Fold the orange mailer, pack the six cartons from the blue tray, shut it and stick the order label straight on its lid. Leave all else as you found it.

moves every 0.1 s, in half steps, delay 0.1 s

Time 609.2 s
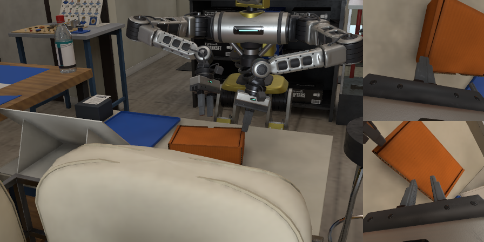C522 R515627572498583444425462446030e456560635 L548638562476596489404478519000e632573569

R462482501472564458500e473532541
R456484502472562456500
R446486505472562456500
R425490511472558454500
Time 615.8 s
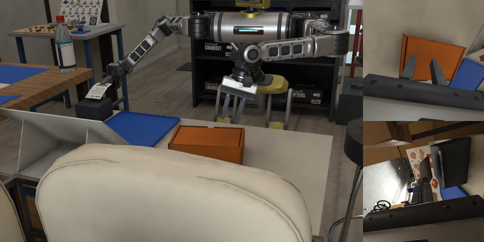C522 R407627676463510408504599510000e480575744 L533620545471595488406474522032e619567568

Re478468490
R500500500e473466486
Re471468485
Re470466479
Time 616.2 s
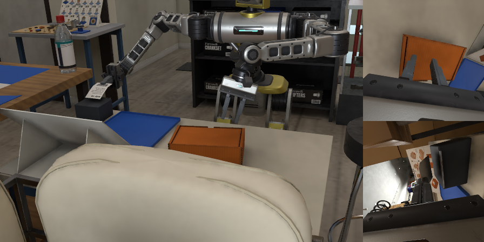C522 R407627676463510408504599510000e476570743 L533620545471595488406474522032e619567568

Re470466477
Re469470475
Re471474475
Re468476471
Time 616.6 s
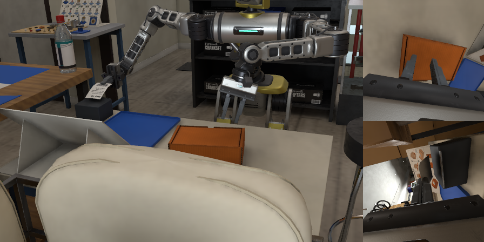C522 R407627676463510408504599510000e470563738 L533620545471595488406474522032e619567568

Re468474467
Re470476467
Re472484468
Re474486468
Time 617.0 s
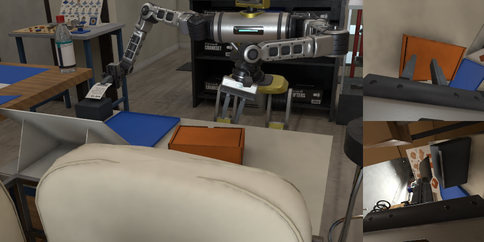C522 R407627676463511408504599510000e463558731 L533620545471595488406474522032e619567568

Re473484464
R500500500e473488464
Re476492466
Re478496467
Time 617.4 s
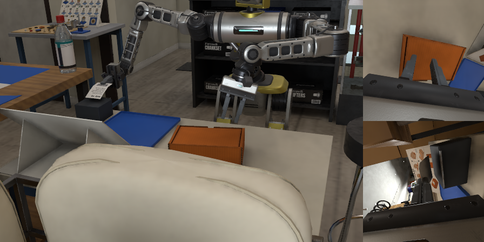C522 R407627676463510408504599510000e457555723 L533620545471595488406474522032e619567568

Re480496469
Re483496471
Re482498469
Re485500472
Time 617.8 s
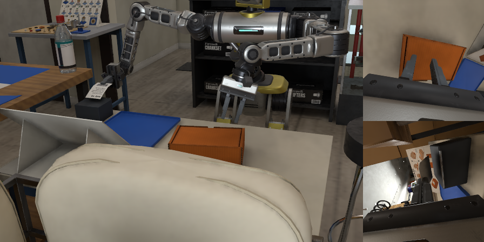C522 R407627676463510408503599510000e453554716 L533620545471595488406474522032e619567568

Re488500476
Re488500476
Re488502476
Re490502479
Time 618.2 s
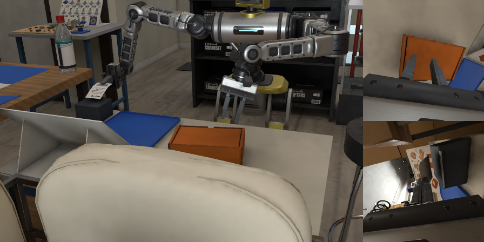C522 R407627676463510408503599510000e450554711 L533620545471595488406474522032e619567568

Re490504479
R500500500e490504477
Re490506477
Re493504481
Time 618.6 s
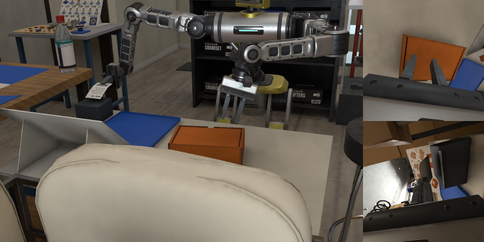C522 R407627676463510408503599510000e447555706 L533620545471595488406474522032e619567568

R507500493
R522500478e498490488
R543498456500498500500
R567498431500496498500
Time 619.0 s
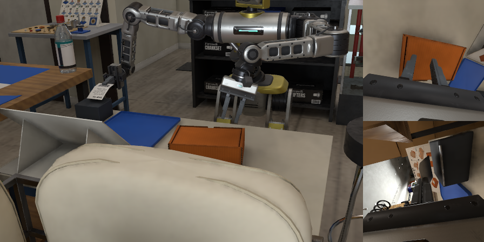C522 R410627673463510408503599510000e446555703 L533620545471595488406474522032e619567568

R584496414500496500500
R595496406500494500500
R598498401500494500500
R598498399500494500500
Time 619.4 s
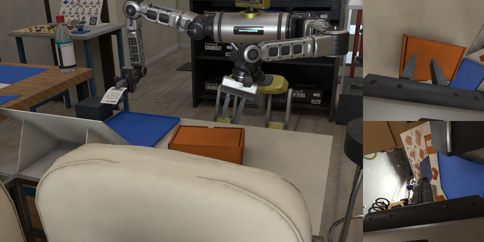C522 R429626654466510407504599510000e447549701 L533620545471595488406474522032e619567568

R596498398500494500500
R591496395500494500500
R581496386500494500500
R570498380502494500500
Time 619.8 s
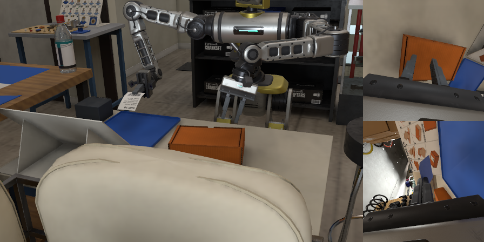C522 R449625632469510405503599510000e447552702 L533620545471595488406474522032e619567568

R564498377502494500500
R568498378500494500500
R579498386500494500500
R594498398
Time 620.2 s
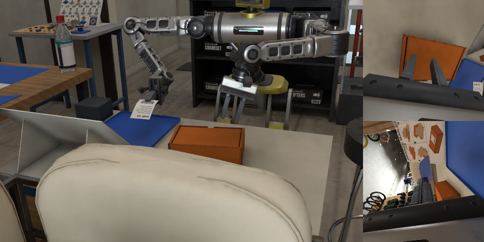C522 R464625605473510404503599510000e445570702 L533620545471595488406474522032e619567568

R606498408500496500500
R613500415500494500500
R616500419
R618500418502496500500e564616401
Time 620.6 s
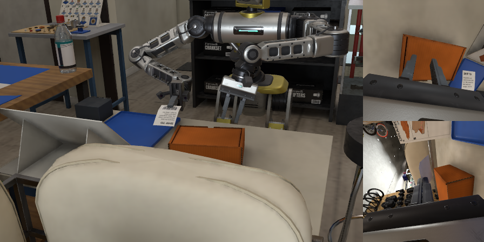C522 R487624586476510404502600510000e450601692 L533620545471595488406474522032e619567568

R616498421502494500500e571594396
R613500425500494500500e578576401
R597510438500494498500e573556420
R562530461e549532457
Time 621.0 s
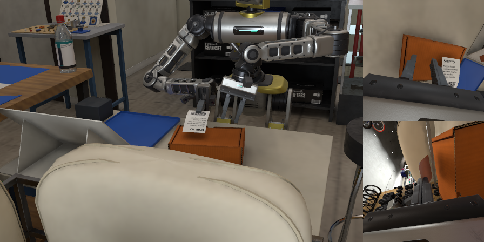C522 R512624570479510403502599510000e466623671 L533620545471595488406474522032e619567568

R529548483
R509550494
R502538500
hold
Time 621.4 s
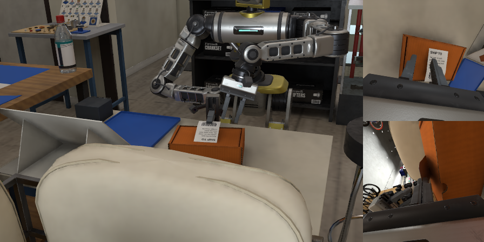C522 R518633566480510403502599510000e474628666 L533620545471595488406474522032e619567568

R498506500
hold
hold
L482510501499500494500
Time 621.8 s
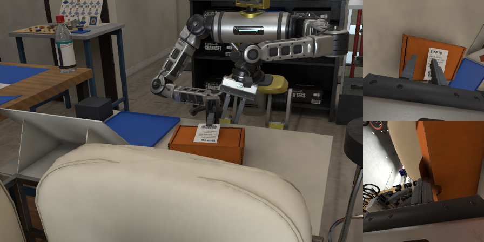C522 R518635566480510403502599510000e474629666 L533620545471595488406474522032e619567568

L462524505498498486500
R500500500 L441538508496498476500
L430546508493498473500
L432552508494498475500
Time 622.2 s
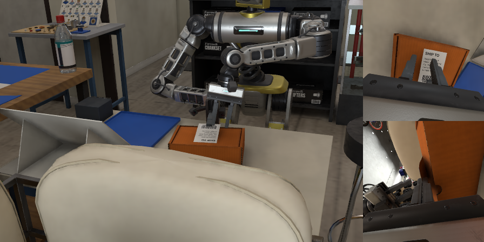C522 R518634566480510403502599510000e474629666 L523627546484598486403487521032e606567569

L446554505494498479500
L470548503498500488500
L490538502499500496500
L500522500
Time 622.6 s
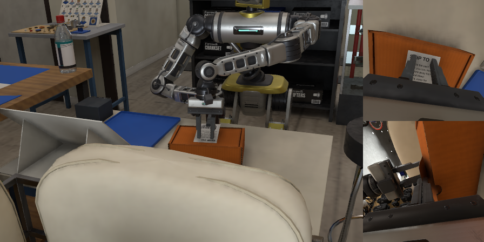C522 R518635566480511403503599510000e474629666 L514637547496599484402500520032e584572577

R500500500500500500513 L500508500
hold
L500508500
hold
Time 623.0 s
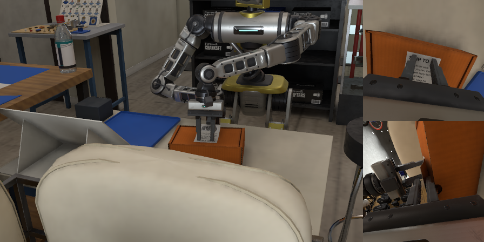C522 R518634566480510403502599510013e474629666 L514638547496599483402500520032e584573578

R500500502
R503500516
R506500533
R511504549
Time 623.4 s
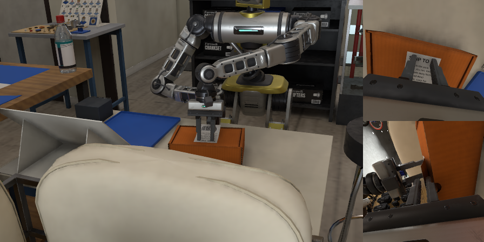C522 R519634568480510403503599510013e474629667 L514638547496599483402500520032e584573578

R511508551
R505518530
R500524502 L501508504
R499518494 L506508525
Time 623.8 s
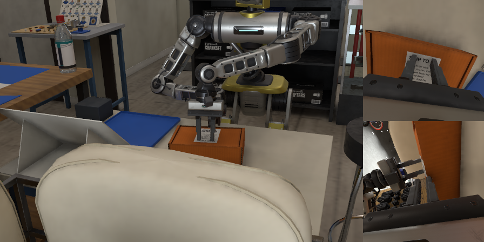C522 R520637576480511403502599510013e474629674 L514638547496598483402500520032e584573578

L511508553
R500502498 L515510574
L517510582
L516508576
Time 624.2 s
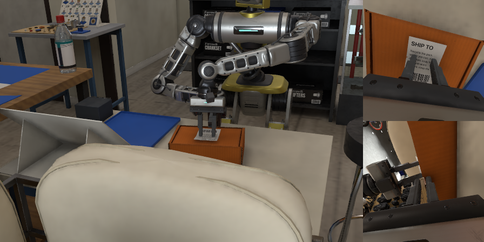C522 R520639576480511403503599510013e474630674 L516638558496598482402500520032e588572575

L515508562
L511508537
L505506517
hold
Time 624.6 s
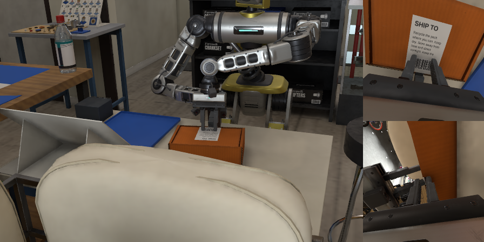C522 R520639576480511403503599510013e474630674 L518639568496598482402500520032e591571574

L501506504
L500506502
L500504498
L498504490
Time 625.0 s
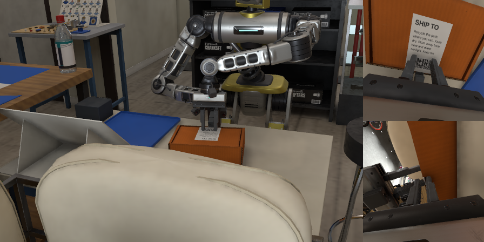C522 R520639576480511403503599510013e474630674 L518639568496598483402500520032e591571574

L497504484
L496504478
L496504478
L496502478
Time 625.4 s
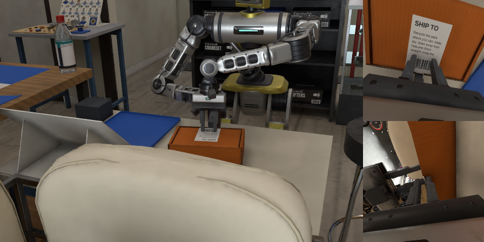C522 R520638576480510403502599510013e474630673 L518639565497599484402500520032e591571574

L497502484
L499502492498500500500
hold
hold
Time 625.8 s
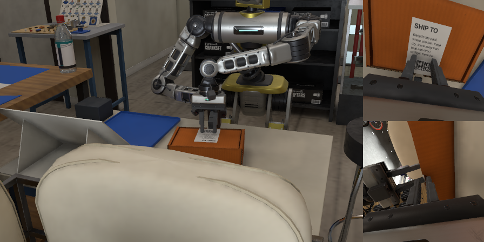C522 R520639576480510403502599510013e474630673 L517639563497599483402500520032e590571574

L500504498512500498500
L500504498526500495500
L498502498530500495500
L497500496529500493500
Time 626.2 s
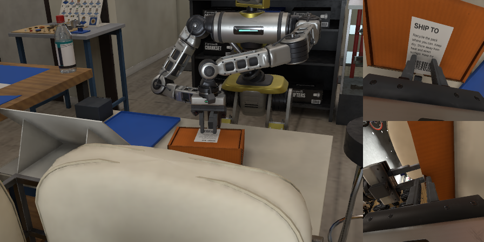C522 R520639576480511403503599510013e474630673 L517639563499600496402500520032e589573575

L497500496529498493500
L497500496528498495500
L498502488518500497500
L496502478
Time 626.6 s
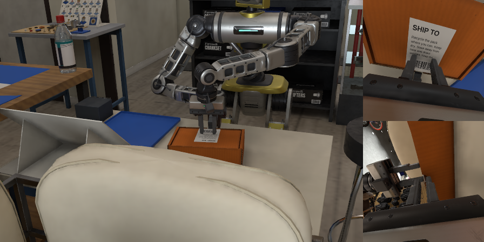C522 R520639576480511403502599510013e474630673 L517639563503599517402500519032e583576578

L495502474
L495502474
L497502482
hold
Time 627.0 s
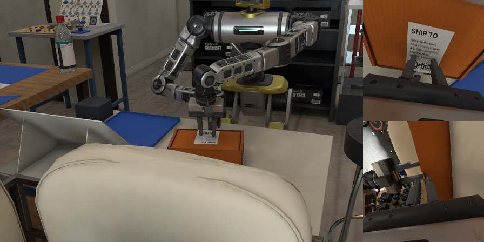C522 R520639576480510403503599510013e474630673 L516639558504598518402500519032e577576582

hold
L500496498490496502500
L498490502482494503500
L502492522478496504500
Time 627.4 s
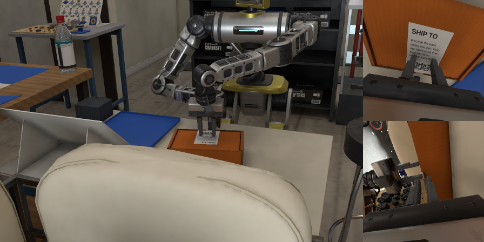C522 R520639576480511403503599510013e474630673 L516638557503599513402500518032e578576581

L507500541476498504500
L509512537481500505500
L503520520
L499518506
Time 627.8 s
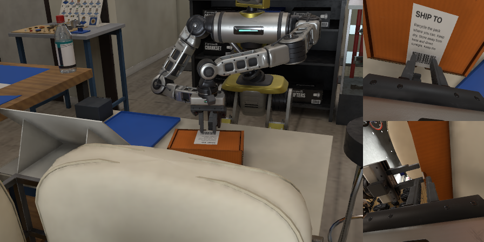C522 R520639576480510403502599510013e474630673 L517639564499600498401500517032e588573576

hold
L500504500
L500492500
L497488482
L493492459
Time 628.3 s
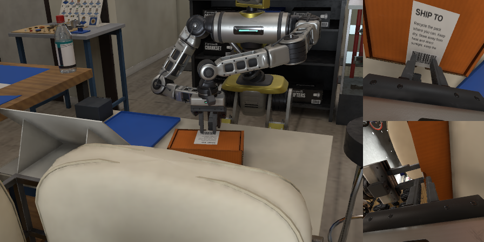C522 R520639576480511403502599510013e474630673 L517639564500600498401500517032e588573575

L493506459
L495518481
L499516496
L500512500
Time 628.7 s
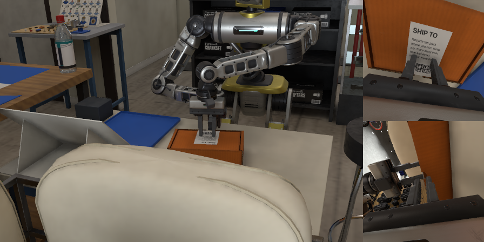C522 R520639576480511403503599510013e474630673 L516639557500600499401500517032e585574577

L500504500
L500492498
L497488482
L493492459
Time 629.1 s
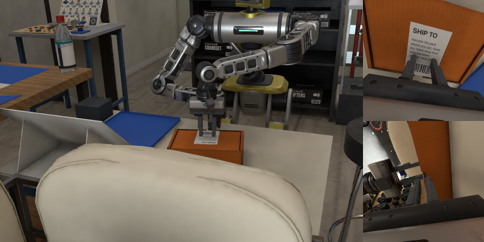C522 R520639576480511403503599510013e474630673 L516639557500600498401500517032e585574577

L493506461
L497518480
L499516496
hold
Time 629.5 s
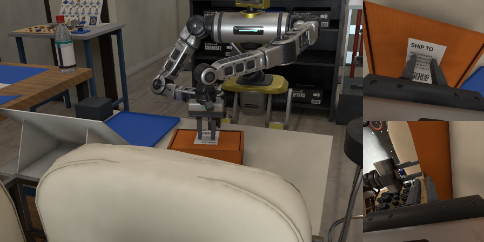C522 R520639576480511403503599510013e474630673 L515639551500600499401500517032e581575579

L500504498
L500492498
L495488485
L492492467
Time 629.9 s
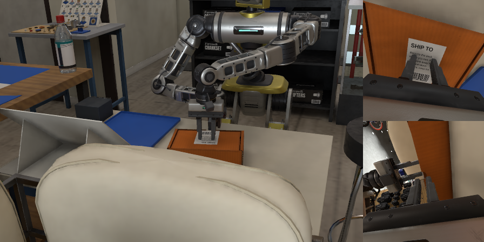C522 R520639576480511403503599510013e474630673 L515638550500600499401500517032e581574580

L493502461
L495514474
L499520492
hold
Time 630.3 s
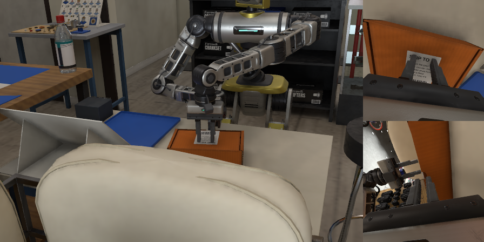C522 R520639576480511403503599510013e474630673 L514639544499600499401500517032e573575586

hold
L500514500
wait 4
R499502496
hold
